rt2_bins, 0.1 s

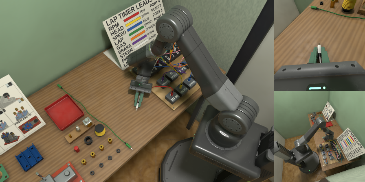R 495 10 16, -16 71 -69, 98 22 0, 11. Base. Camera 235 557 1042, 24 -50 -83, -89 -45 1

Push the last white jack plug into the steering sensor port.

0 128 128 137 128 126 128 255 128 128 128
